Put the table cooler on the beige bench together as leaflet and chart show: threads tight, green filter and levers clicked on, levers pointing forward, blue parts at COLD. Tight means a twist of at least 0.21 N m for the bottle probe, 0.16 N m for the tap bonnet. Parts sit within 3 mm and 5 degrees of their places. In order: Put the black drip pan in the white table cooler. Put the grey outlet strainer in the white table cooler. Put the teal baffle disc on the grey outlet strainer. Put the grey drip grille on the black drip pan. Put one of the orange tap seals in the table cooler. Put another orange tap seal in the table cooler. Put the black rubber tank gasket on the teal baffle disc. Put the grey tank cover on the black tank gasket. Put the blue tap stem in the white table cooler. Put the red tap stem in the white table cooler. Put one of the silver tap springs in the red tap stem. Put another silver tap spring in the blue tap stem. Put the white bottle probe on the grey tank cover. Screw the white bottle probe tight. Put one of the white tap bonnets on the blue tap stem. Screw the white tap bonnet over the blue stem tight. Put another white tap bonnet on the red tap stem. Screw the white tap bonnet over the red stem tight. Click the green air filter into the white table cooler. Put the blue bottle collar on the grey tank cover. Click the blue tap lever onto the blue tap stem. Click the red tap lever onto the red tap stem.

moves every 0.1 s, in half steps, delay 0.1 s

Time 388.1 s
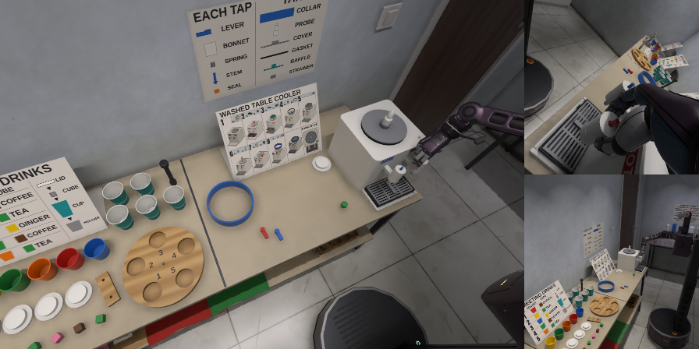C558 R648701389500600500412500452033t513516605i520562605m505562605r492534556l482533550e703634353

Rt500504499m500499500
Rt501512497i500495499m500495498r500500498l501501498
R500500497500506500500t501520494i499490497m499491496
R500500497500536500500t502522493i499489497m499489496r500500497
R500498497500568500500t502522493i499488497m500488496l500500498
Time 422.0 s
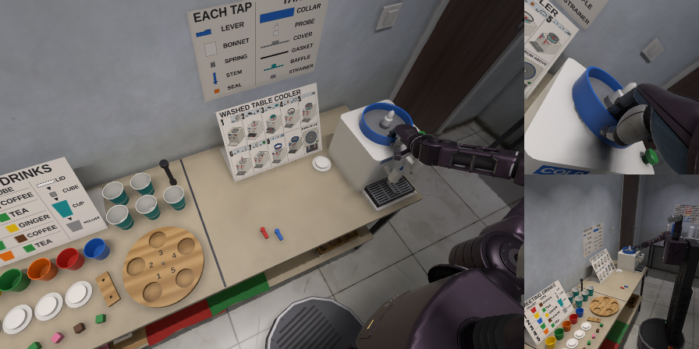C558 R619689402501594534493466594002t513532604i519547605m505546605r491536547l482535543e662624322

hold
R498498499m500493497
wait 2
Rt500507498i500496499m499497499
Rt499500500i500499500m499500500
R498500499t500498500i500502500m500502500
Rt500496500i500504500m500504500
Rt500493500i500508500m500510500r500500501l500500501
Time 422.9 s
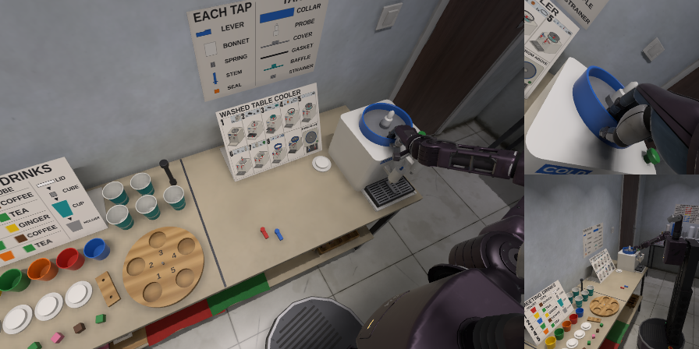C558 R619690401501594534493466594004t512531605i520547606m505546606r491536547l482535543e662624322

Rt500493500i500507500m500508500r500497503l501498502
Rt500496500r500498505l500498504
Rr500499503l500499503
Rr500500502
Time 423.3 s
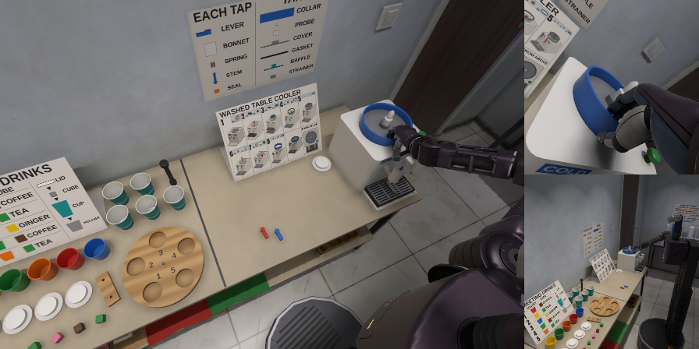C558 R619690401501594534493466594020t512523604i519555605m505556606r492533550l482533545e662624322

Rr500500502l501500501
Rl501500501
Rr500500502l500500501
Rr500500502l500500501
Rl500500501
Rr500500502l500500501
R498496499l500500501
R498480499l500500501
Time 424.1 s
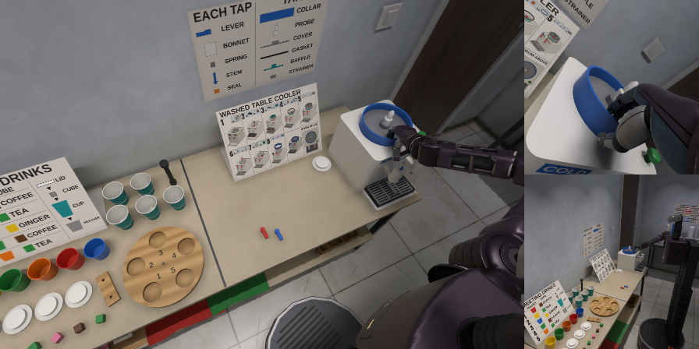C558 R619690401501594534493466594020t512523604i519556605m505556606r492533555l482533549e662624322

R498458499
R498428499
R498412499
R498436499
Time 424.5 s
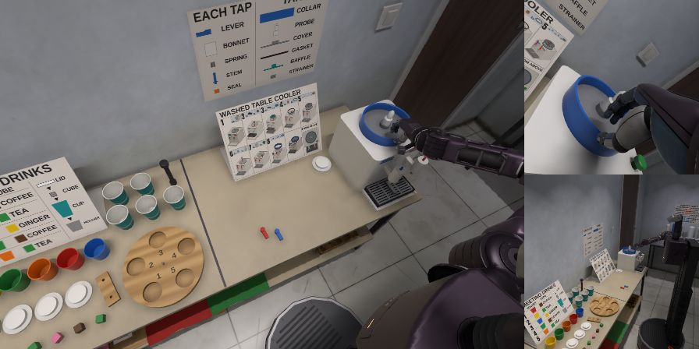C558 R619682402501594534493466594020t512523604i519556605m505556606r492533556l482533550e664623319

R498474499
hold
hold
R498500499
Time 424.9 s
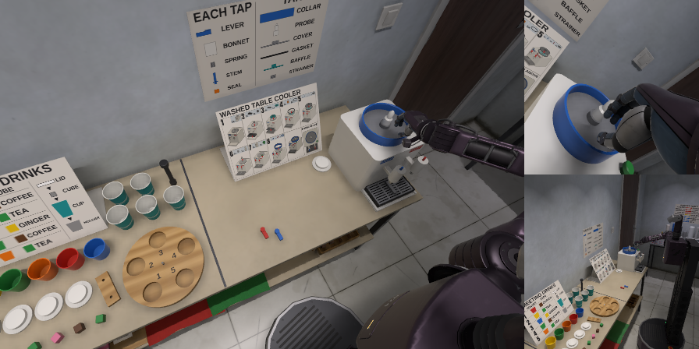C558 R619674402501594534493466594020t512523604i519556605m505556606r492533556l482533550e665622317

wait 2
Rt500496501i500505501m500497498
Rt500486502i499516502m499487488
Rt500475500i496525500m499480472
Rt500472498i495525497m500485464
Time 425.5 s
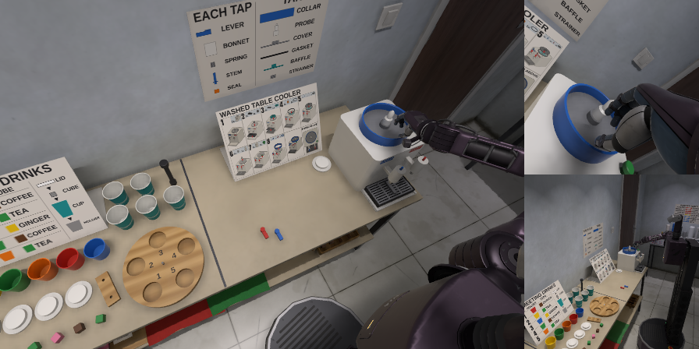C558 R619674402501594534493466594030t512514606i519567607m504546597r492533556l482533550e665622317

Rt500480497i495517496
hold
Ri498503499m501500496
Rm501501497
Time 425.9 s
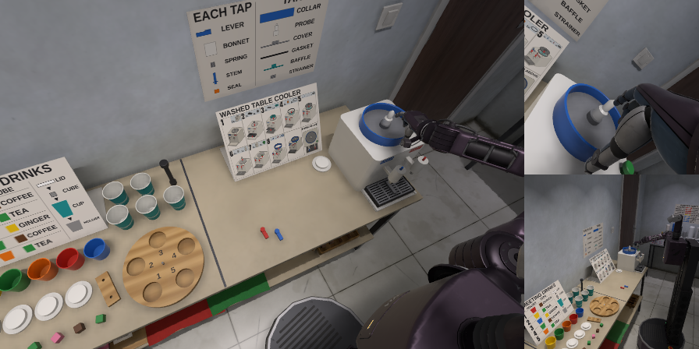C558 R619674402501594534493466594059t512490603i513589603m505535565r492533556l482533550e665622317

Rm500501497
Rm500501498
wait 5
R453488472498480496500t500511501i500489502
R410478444496458492500t500516501i500482502
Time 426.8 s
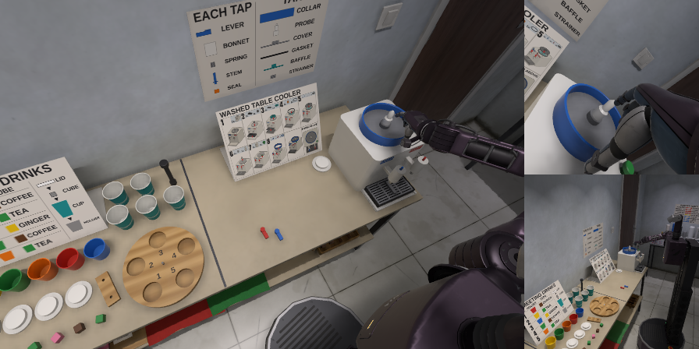C558 R618674401501594534492466594060t512490603i513588604m505537562r492533556l482533550e665622317

R385472427494446491500t500514501i500484501
R383472426496444492500t500512500i500488500
R383472429496444492500t500513500i500489500
R383472429496444492500t500506500i500496500r500500499
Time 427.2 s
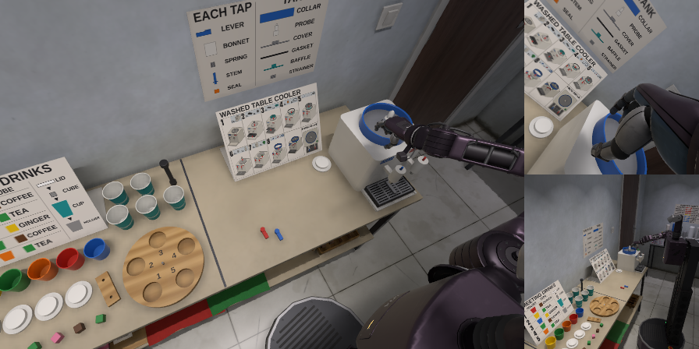C558 R596668387495595530457471585031t512509605i513568605m505537562r492533556l482533550e665621318

R383472429494444491500t500502500i500496500r500501500
R383474426494444491500t500502500i500497500
R382474427494444491500t500503500
R383472429496444492500t500505499i500495499
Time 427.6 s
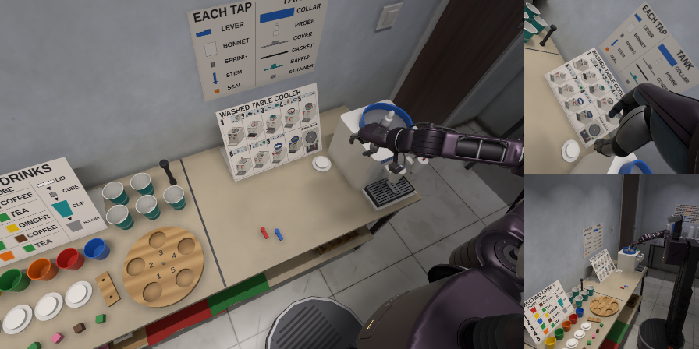C558 R573663373491596525426477563023t512514605i513562606m505537562r492534556l482533550e660620326

R383472429496444492500t501511498i501489498m500500498r500500498l501500499
R385472427496444492500t500501500i500501500m500500501r500499500l501500500
R385474427496444492500m500500501
R385480430494444491500r500500501l500500501
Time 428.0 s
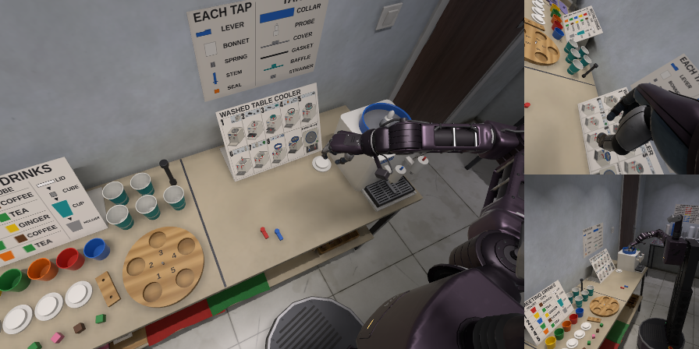C558 R550657358489598518406484530014t513520604i513558605m505537562r492534555l482533549e646619339

R391500432496442489500
R396522435496438489500
R416560446494438491500
R436590459496440492500e416494524
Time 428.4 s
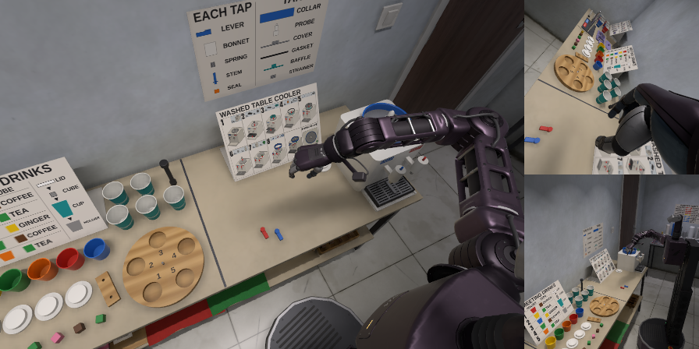C558 R528659345491599511401492489019t512517604i513562605m505537563r492534556l482533550e624619351

R463618476496446492500e436504514
R482628491498456493500
R495636496496460495500
R500636497498462496500
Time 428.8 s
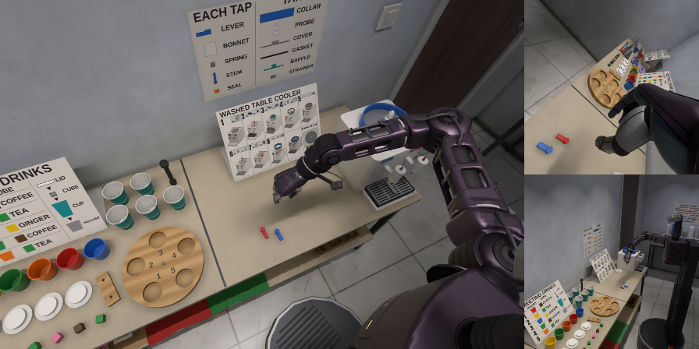C558 R521683340494600504411497455019t512517604i513562605m505537563r492534556l482533550e609623355

R501636498499462494500
R500636497499462494500
R498634499499462494500e441576478
R498632499499464494500
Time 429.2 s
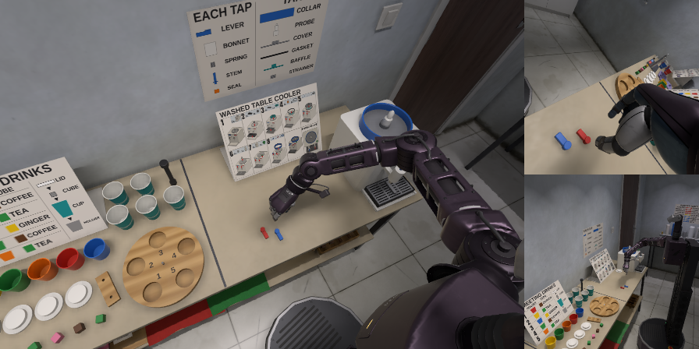C558 R521711340497600501426498433019t512517604i513562605m505537563r492534556l482533550e600640353

R498616499501472496500
R501594498501482498500
R501554498
hold
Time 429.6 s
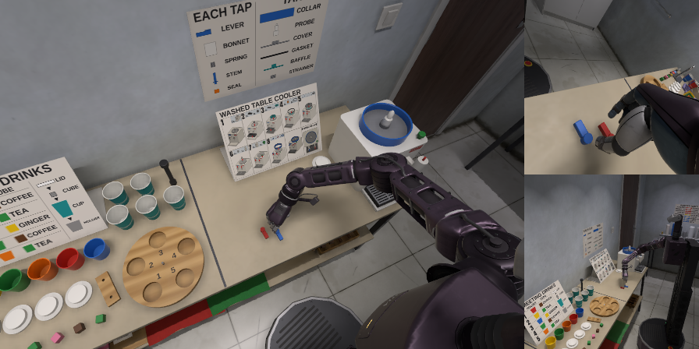C558 R521733340500600499439499421019t512517604i513562605m505537563r492534556l482533550e588655346

hold
R501498498501500498500
hold
hold
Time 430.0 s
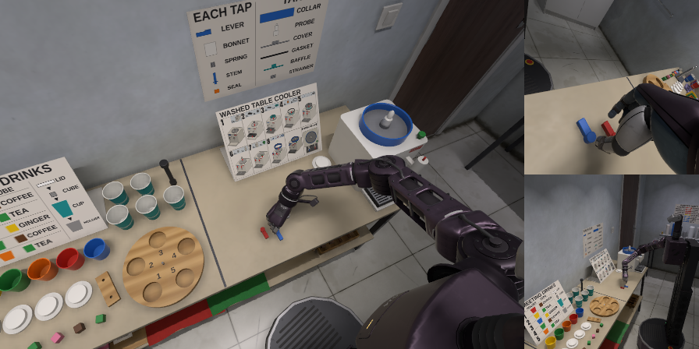C558 R521734340500600500439500421019t512517604i513562605m505537563r492534556l482533550e587656345

R493522502500496500500
R491546506500494500500
R492558504
R497554500
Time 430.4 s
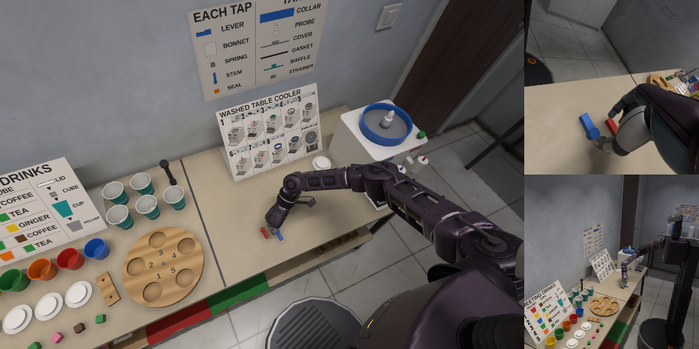C558 R520740341500600499441500419019t512517604i513562605m505537563r492534556l482533550e584659343

R500540497
R500526497
R500514497
R500504497
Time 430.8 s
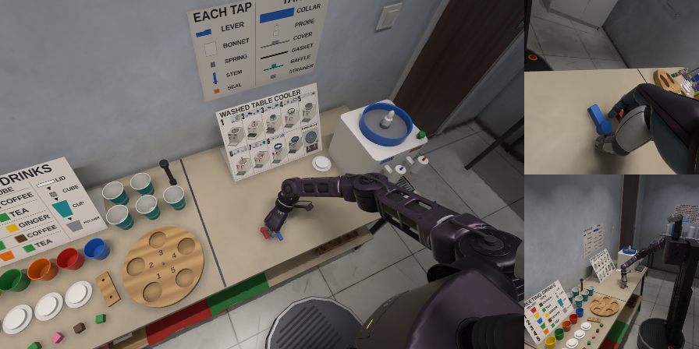C558 R520748341500600499441500419019t512517604i513562605m505537563r492534556l482533550e578665337

hold
hold
hold
Rt500505500i500495500
hold
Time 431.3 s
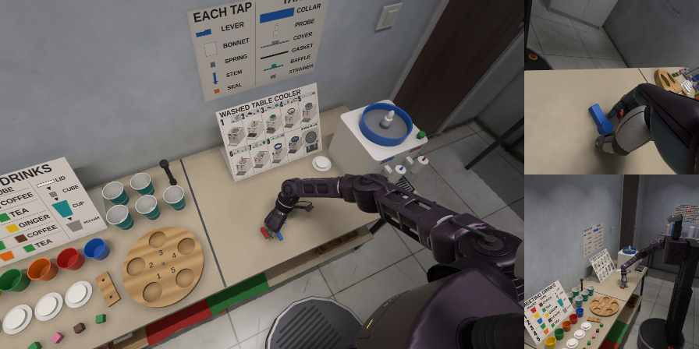C558 R520748341500600500441500419019t512517604i513562605m505537563r492534556l482533550e578665337

Rt500505500i500495500
Rt500504500i500495500
Rt500504500i500495500
Rt500504500i500495500
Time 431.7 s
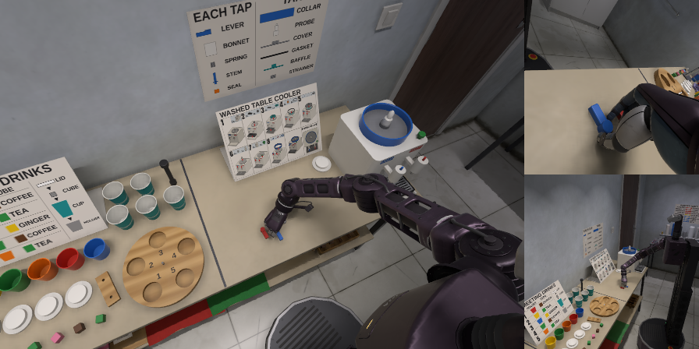C558 R520748341500600500441500419011t512523604i513556605m505537563r492534556l482533550e578665337

Rt500504500i500495500
Rt500501500i500499500
Rt501505498i501494498m500500499r500500499
Rt501511496i502488496m500500497r500500497l500500498
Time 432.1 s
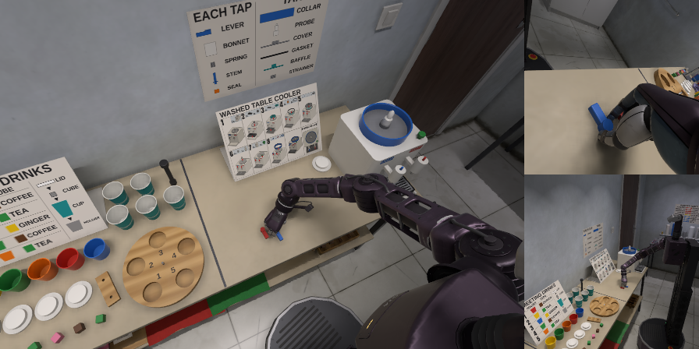C558 R520748341500600500441500419006t513525605i513552606m505537563r492534556l482533550e578665337

Rt501515495i502485495l501500498
Rm500500497l501500498
Rm500500497r500500498l501500498
Rr500500498
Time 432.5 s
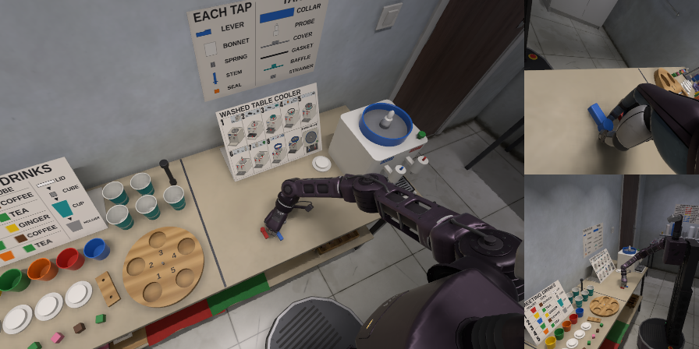C558 R520748341500600500441500419005t512527604i513551605m505537559r492534553l483533548e578665337

Rm500500497r500500498l500500498
hold
Rm500500498r500500498l500500498
Rm500500498r500500498
R501500498
Rm500500498r500501498l500501499
hold
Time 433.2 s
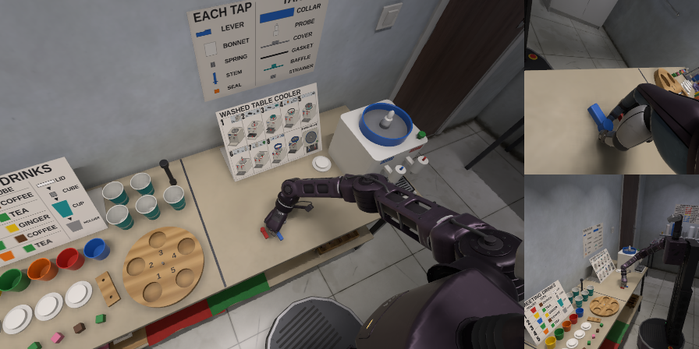C558 R520748341500600500441500419005t512527604i513551605m506537555r492534549l482533545e578665337

hold
R500486497
R501468498e519476525
R506442499
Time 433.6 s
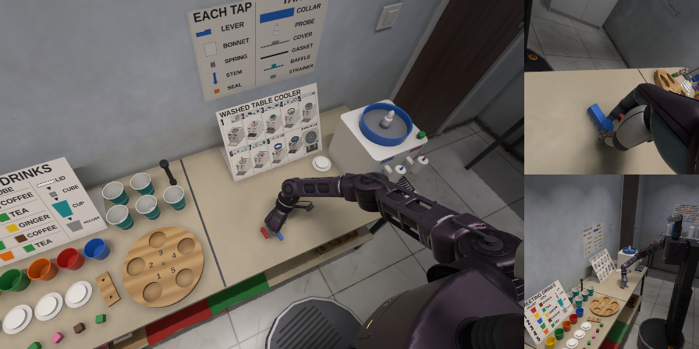C558 R520747341500600500441500419005t512527604i513551605m506537553r492534548l482534544e579665337

R514418498t502515496m500501499r499501499l500501499
R526394499500498500500
R537380501500496500500e572422547
R542372502e572418540
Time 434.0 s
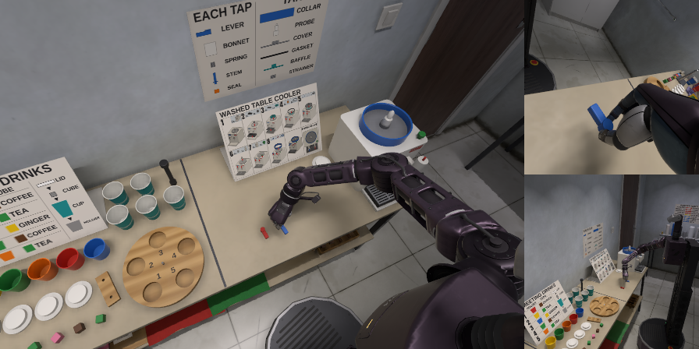C558 R524729342500600501441501419005t512527604i513551605m506538552r491535547l482535543e589655346

R543372500498496499500e568422529
R543372500e565428520
R543372500498496499500e563432513
R543370500e561438506
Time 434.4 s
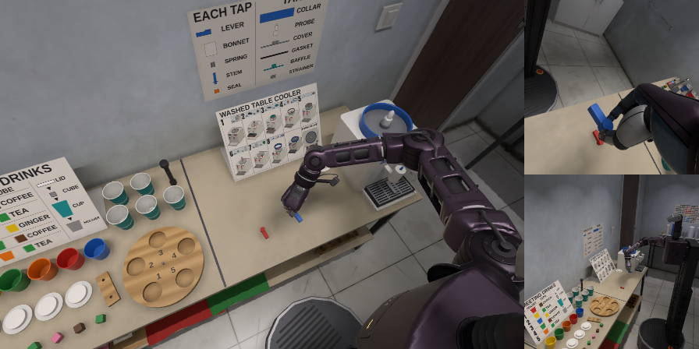C558 R532706342500600501443501418005t512527604i513551605m506538552r491535547l482535543e603638353

R540380500498496499500e552444502
R527422501
R510466500
hold
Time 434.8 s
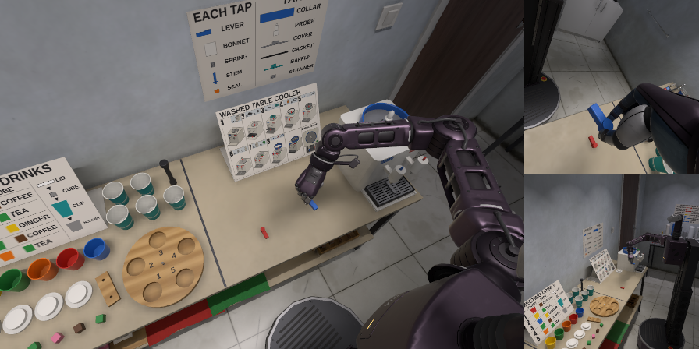C558 R540684342500600501445501417005t512527604i513551605m506538552r491535547l482535543e614627354

R496500499498500499500
hold
B500497498
B501489493
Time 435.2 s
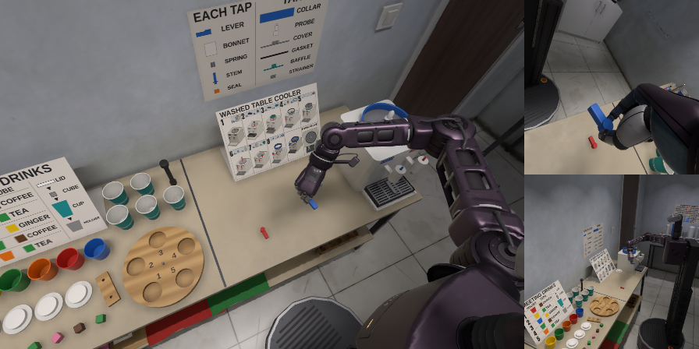C558 R539683343500600500445500417005t512527604i513551605m506538552r491535547l482535543e613627354

B503479485
B505468478
B506459472
B506452468
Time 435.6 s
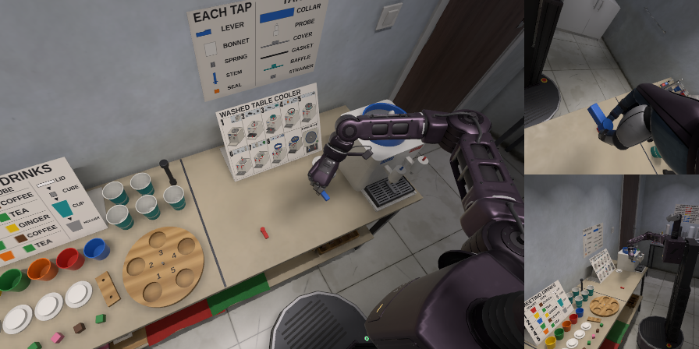C558 R552683352501600500440500420005t512527604i513551605m506538552r491535547l482535543e624627358

B506448465
R501498496 B506447464
B506448464
B506452467
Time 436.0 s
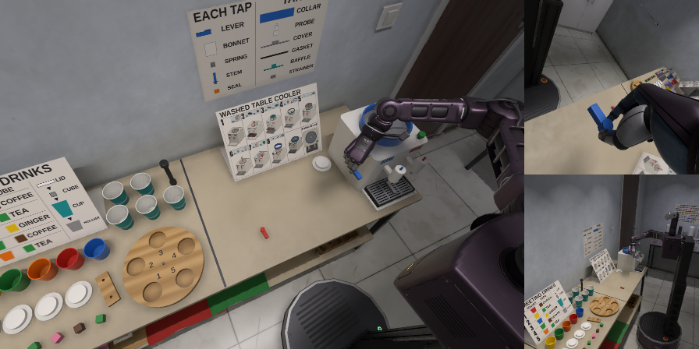C558 R582684371500600500432500427005t512527604i513551605m506538552r491535547l482535543e653627369

B505458471
B504467477
B503477484
B502489492
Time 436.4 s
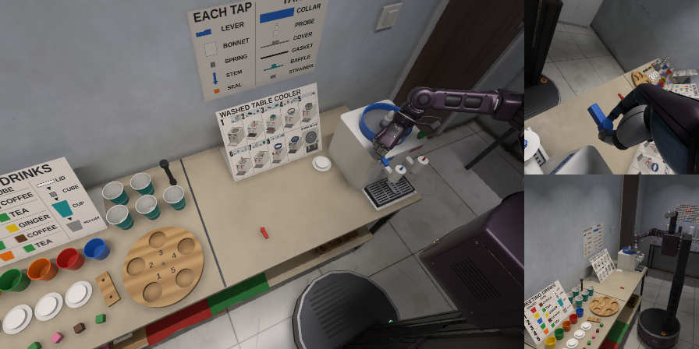C558 R605684382500600500426500433005t512527604i513551605m506538552r491535547l482535543e677627375

hold
hold
hold
hold
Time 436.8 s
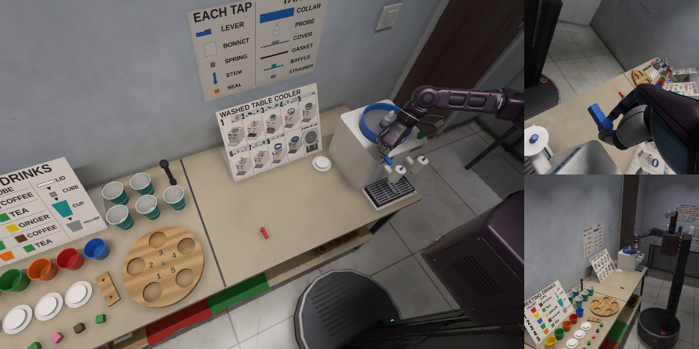C558 R606683383500600500426500433005t512527604i513551605m506538552r491535547l482535543e681627376

R510500497
R539500492500498500500
R571502483499494502500
R587504481497494500500
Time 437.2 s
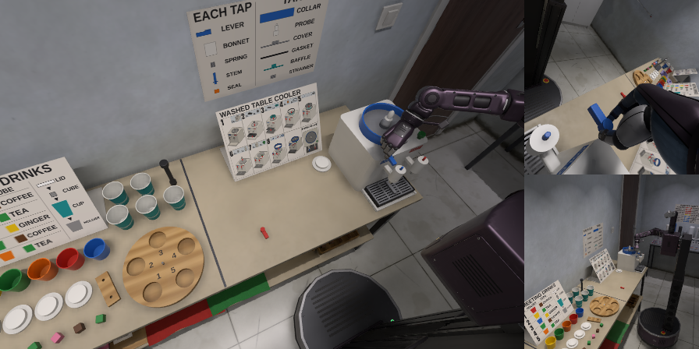C558 R611684382500600500426500432005t512527604i513551605m506538552r491535547l482535543e683627374

R585510482497494500500
R554524488
R523534493
R504526498
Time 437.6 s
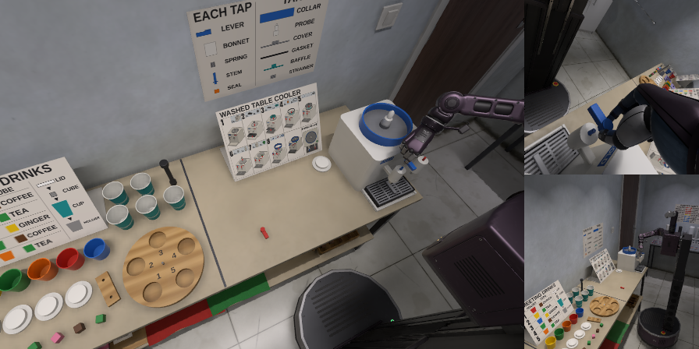C558 R626687379499600498429498430005t512527604i513551605m506538552r491535547l482535543e695627367

hold
hold
hold
R495504496
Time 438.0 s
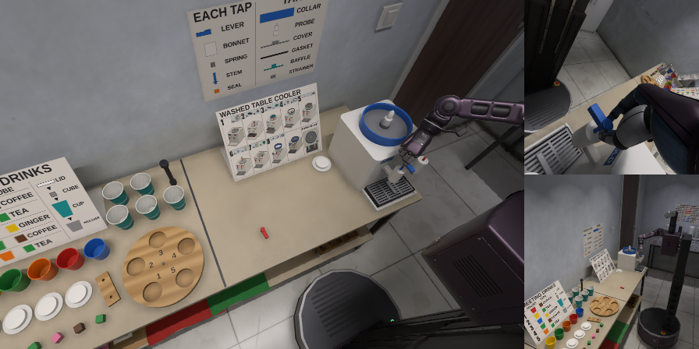C558 R626690379500600498429498430005t512527604i513551605m506538552r491535547l482535543e695629366

R491510496
R492512497
R495512496501500498500
R497512498
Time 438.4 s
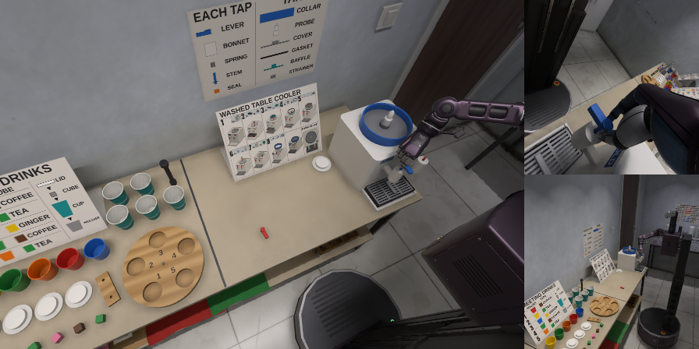C558 R625691379500600498429499430005t512527604i513551605m506538552r491535547l482535543e694629367

R497510498
R498510499
R498508499
R500508497
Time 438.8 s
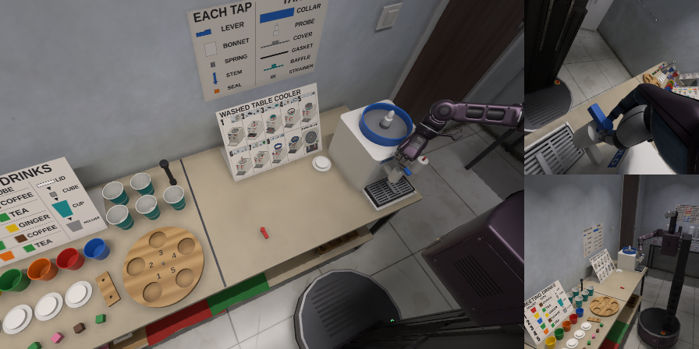C558 R625694379500600499429499430005t512527604i513551605m506538552r491535547l482535543e694630367

R500508497
R498508499t503514495r500501500
R498506499
R498506499
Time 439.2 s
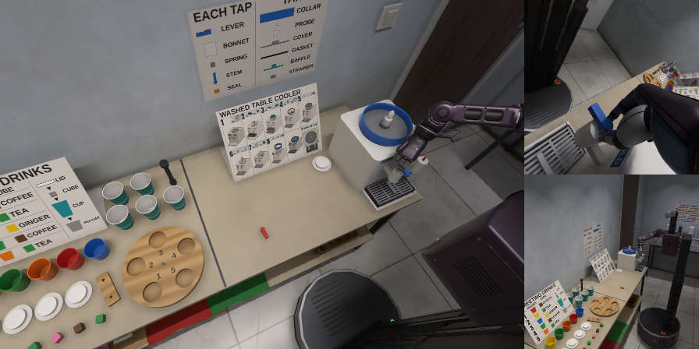C558 R625695379500600499429499430005t513527604i513551605m506538552r491536547l482535543e693631367

R500508497
hold
hold
hold
hold
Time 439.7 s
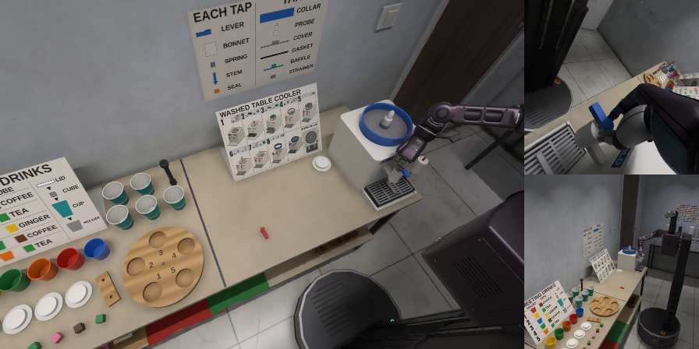C558 R625696379500600499429499430005t514527604i513551605m506538552r491536547l482535543e693631367

R498502499
R498498499
R498498499e502490501
R498496499
R498494499t501514495i503486494
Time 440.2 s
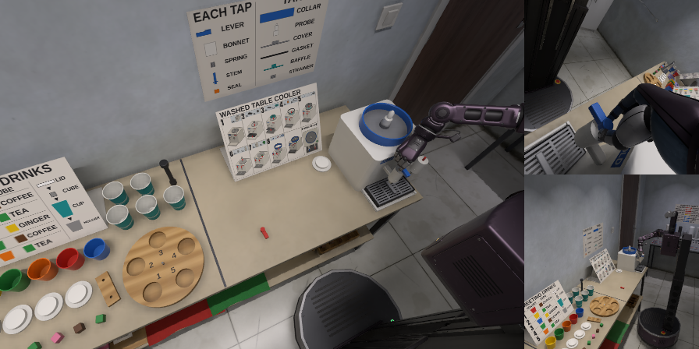C558 R625696379500600499429499430005t514527604i513551605m506538552r491536547l482535543e693631367

hold
hold
hold
hold
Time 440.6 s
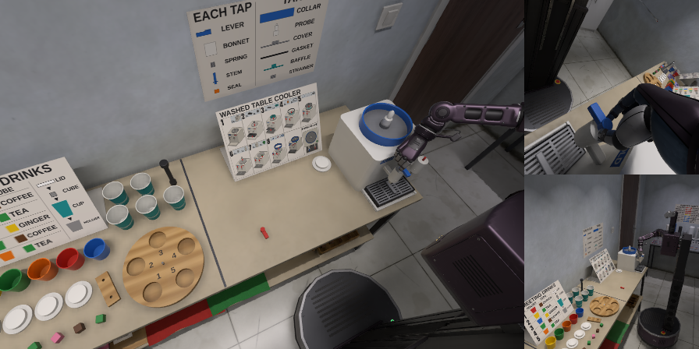C558 R625695379500600499429499430005t514527604i514551605m506538552r491536547l482535543e693630368

R500500497500496500500
R500502497500494500500
hold
hold
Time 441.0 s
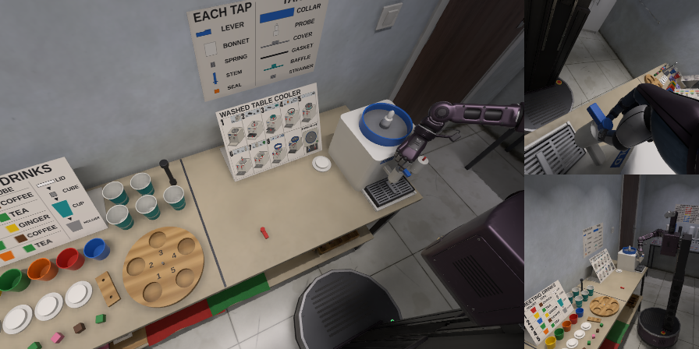C558 R625696379500600498430499428005t513527604i514551605m506538552r491536547l482535543e693630368

hold
hold
Rt500507498i500493498
Rt501500500i500499500
Rt500498500i500502500
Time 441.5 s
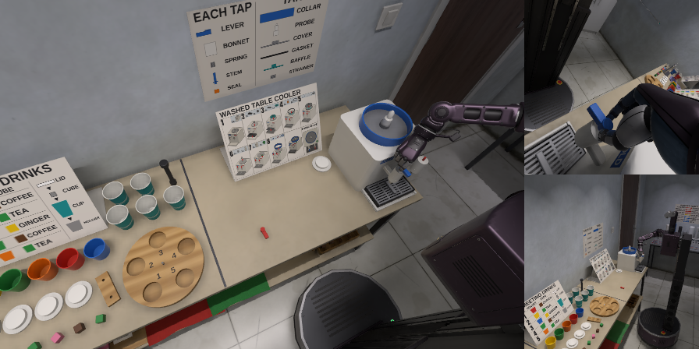C558 R625696379500600498430499428005t513527604i514551605m506538552r491536547l482535543e693630368

Rt500496500i500504500
Rt500494500i500507500m500499502r500500501l500500501
Rt500494500i499506500m500499505r500500503l501498502
Rr500498505l500498504
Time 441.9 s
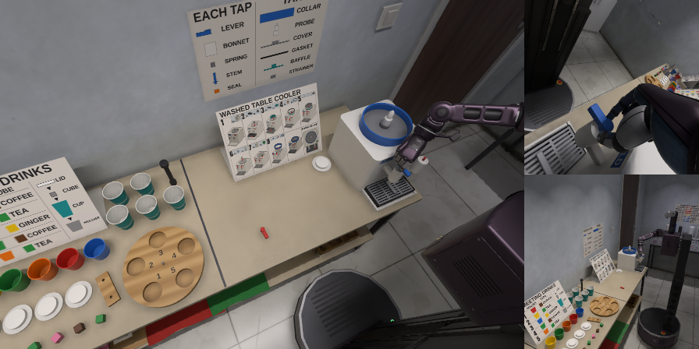C558 R625696379500600498430499428012t513523604i514556605m506538553r491536547l482535543e693630368

Rt500499500m500500505r500499503l500499502
Rm500500505r500498503l500500502
Rm500500504r500499503
Rm500500503
